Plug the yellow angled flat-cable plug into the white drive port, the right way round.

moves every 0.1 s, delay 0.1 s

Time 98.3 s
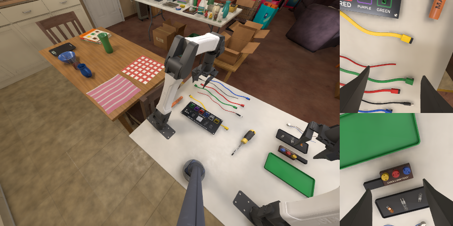C558 R654632282497600498429499570075 L549633386499600498429501571075

hold
L502500495499497500500
L505499486499493501494
L510499474497487502500
L516499463496481503494
L520499455495476503500
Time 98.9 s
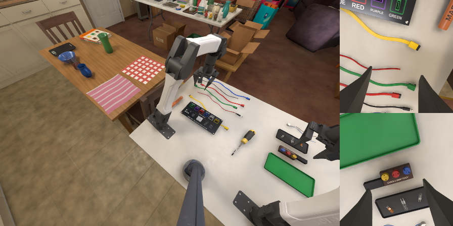C558 R654632282497600498429499570075 L553634378497600494419501558063

L524500448494471503494
L527501444493468502500
L527503444493468502495
L527504444492468501500
L528506444492468500494
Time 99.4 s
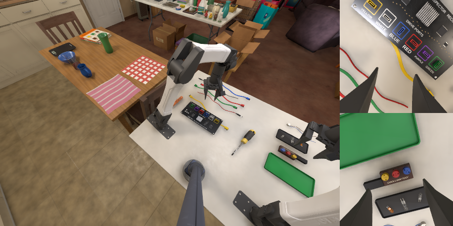C558 R654632282497600498429499570075 L566636352499598481400501510052

L528508445492468499500
L528510445492468498494
L525512449492471498500
L522514456493474498494
L516515466495479498500
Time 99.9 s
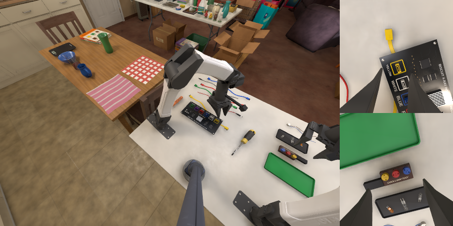C558 R654632282497600498429499570075 L579642328513595472409500460034

L511513476496484498500
L506508484497490498500
hold
L501499496
hold
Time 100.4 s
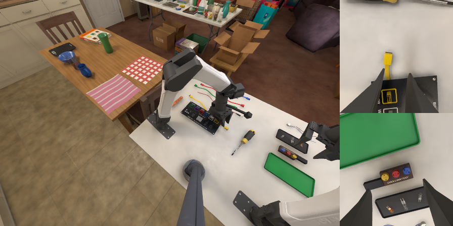C558 R654632282497600498429499570075 L582647322519594471416500446034

L500498498500500499496
L503502500
L507509503499502500500
L510518504499503500500
L512523503499504500500
L510522503500503500500
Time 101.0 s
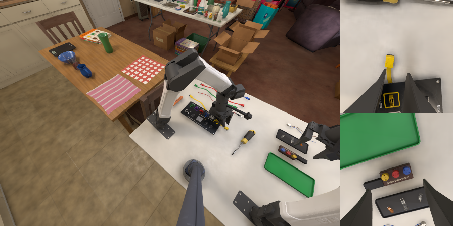C558 R654632282497600498429499570075 L584651322517594470414499448030

L507519501500502500500
L504514499499502500500
L503510497
L501508496
L500505498500501500500
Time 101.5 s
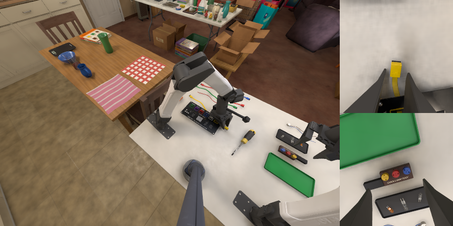C558 R654632282497600498429499570075 L586657322516594469413499451030

L500505498
hold
L500505498500501500470
hold
hold
hold
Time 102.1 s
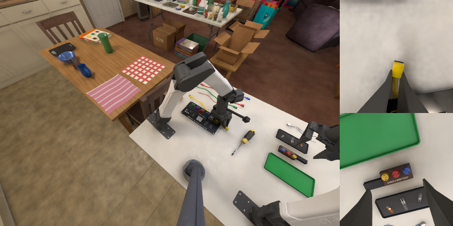C558 R654632282497600498429499570075 L587657322517594469413500451013

hold
L501503495500500501500
L505500492500500502500
L512493488501503502500
L519486484503509501500
L523478481505517501500
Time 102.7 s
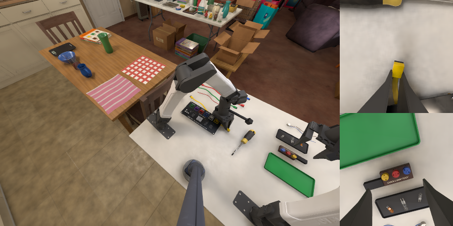C558 R654632282497600498429499570075 L590655318513594470411498455013

L523472479507525502500
L515468485508529502500
L502467495508531502500
L486474510509531501500
L475484523509531500500
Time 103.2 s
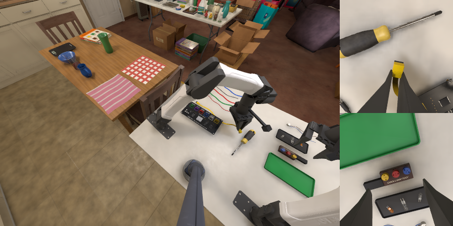C558 R653630283497600498429499571075 L594638316500598479400500500013

L468495529509531498500
L469499534508530496500
L468502536508530495500
L468506536509530494500
L470509532508527495500
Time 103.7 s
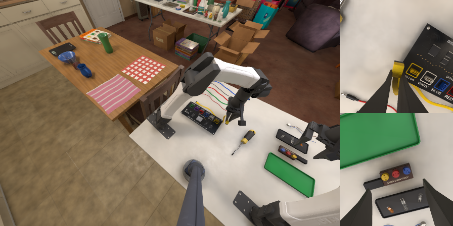C558 R654632282497600498429499570075 L579641329498600494413501550013

L475510526506521497500
L482509521504514498500
L486508517
L491505513502502499500
L494503510
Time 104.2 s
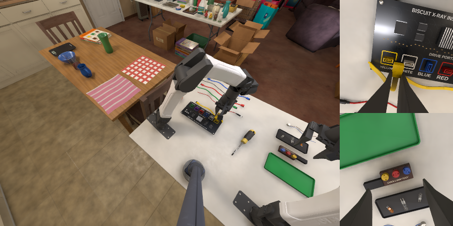C558 R654632282497600498429499570075 L571646337500600498426501567013

L497502507
hold
hold
L498499505
L496503508502499501500
L494507511502499502500
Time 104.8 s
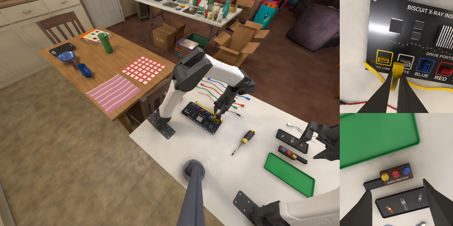C558 R654632282497600498429499570075 L571647339500600499426501567013

L494509513502499503500
L494510513
L495511511
L495510509
L496509506
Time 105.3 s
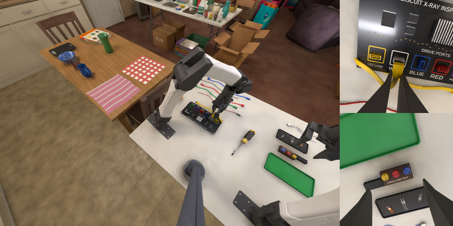C558 R653630283497600498429499571075 L569648343499600499425500567013

hold
hold
hold
L498504506503499502500
L500504507503499501500
L499506506
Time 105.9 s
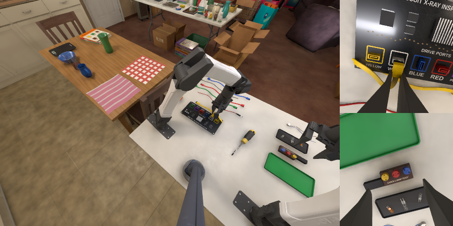C558 R654632282497600498429499570075 L570650342499600500425500566013

L498508505502500502500
L497509504502500503500
L497508504
L497508505502500503500
L496509505
L496510505502500504500
L496510505
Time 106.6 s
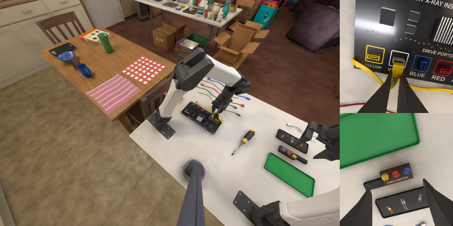C558 R653630283497600498429499571075 L569650343499600500425499566013

L496510505
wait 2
L493517505502499505500
L490525504502499507500
L487533505502499509500
L485540506503499510500
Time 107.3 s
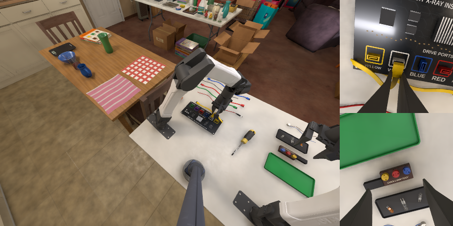C558 R653630283497600498429499571075 L569650343498600500425499566013

L483545507503500511500
L482547508504500512500
L483548509505500512500
L485547510505500511500
L490538511505500508500
L495528510505500505500
L498518509505499502500
L500507508504499500500
L501499506503499499500
L502493504502500498500
L501491503
L500491503501499499500
L500491503
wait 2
L499496503501500500513
L497499503501499501500
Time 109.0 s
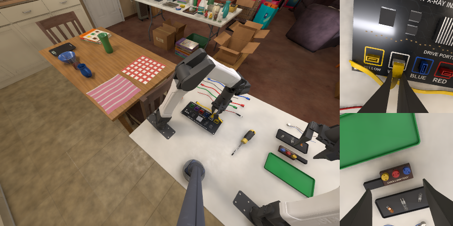C558 R654632282497600498429499570075 L570653342498600499425499566013

L497500502
L497499501501499501506
L498493500500500501500
L499486499499500500514
L501475500
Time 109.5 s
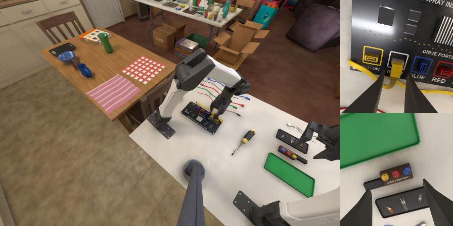C558 R654632282497600498429499570075 L569652342497600500425498566043

L502468501500500498517
L503463501
L502464500500500498512
L502471500
L501480500
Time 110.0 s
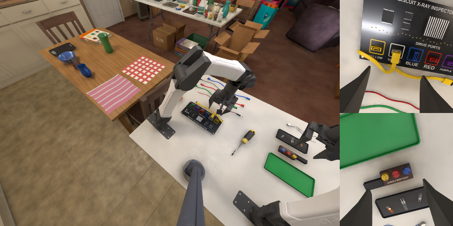C558 R654632282497600498429499570075 L570639342497600499425498566075

L501487500
L501492500
hold
hold
hold
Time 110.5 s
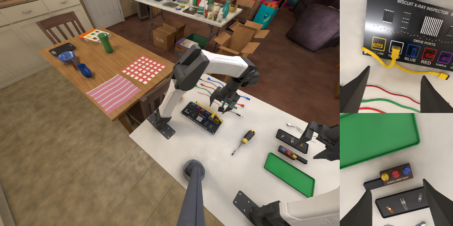C558 R654632282497600498429499570075 L569637342497600499425498566075

hold
hold
hold
hold
hold
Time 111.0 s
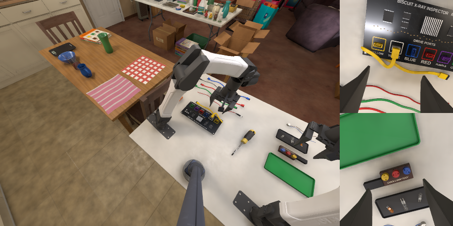C558 R654632282497600498429499570075 L569637342496600499425498566075

done
